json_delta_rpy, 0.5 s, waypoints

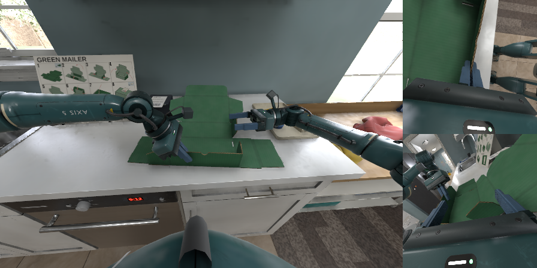R 534 -142 1006, 4 99 -11, 96 -6 -26, 110. L 398 31 964, 1 -48 -88, -100 7 -5, 3. Base. Head -2 40. Camera 113 -3 1296, 77 -2 -64, -3 -100 0

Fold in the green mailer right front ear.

{"right": {"position": {"x": -45.3, "y": 4.4, "z": 3.7}, "rotation": {"roll": 2.2, "pitch": -2.0, "yaw": -0.9}}, "left": {"position": {"x": -1.7, "y": 2.0, "z": -10.0}, "rotation": {"roll": 0.3, "pitch": -2.8, "yaw": 0.0}, "grip": 0.00}, "base": {"forward": 0.0, "left": -0.1, "turn_left": 0.0}, "head": {"pan": 0.1, "tilt": 0.0}}
